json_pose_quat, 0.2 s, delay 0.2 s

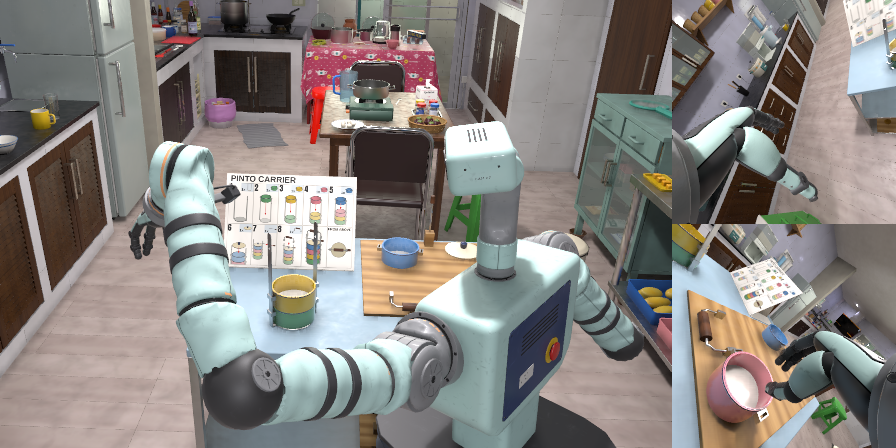R 281 -541 150, 34 -5 -94, 93 -15 35, 25, tips 12 20 104, 20 58 105, 5 59 105. L 371 419 520, 1 0 -100, -100 0 -1, 81, tips 13 10 103, 18 -89 104, 3 -90 105. Base. Camera -370 864 988, 59 -68 -43, -74 -67 3
{"right": {"position": [0.281, -0.541, 0.150], "rotation": [0.134, 0.749, 0.639, 0.116], "gripper": 0.025, "thumb": [0.012, 0.020, 0.104], "index": [0.020, 0.058, 0.105], "middle": [0.005, 0.059, 0.105]}, "left": {"position": [0.371, 0.419, 0.520], "rotation": [0.001, -0.706, 0.708, -0.003], "gripper": 0.081, "thumb": [0.013, 0.010, 0.103], "index": [0.018, -0.089, 0.104], "middle": [0.003, -0.090, 0.105]}, "base": [0.000, 0.000, 0.000]}

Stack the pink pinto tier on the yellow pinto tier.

{"right": {"position": [0.282, -0.539, 0.090], "gripper": 0.026, "middle": [0.005, 0.058, 0.105]}, "left": {"position": [0.372, 0.419, 0.520]}}
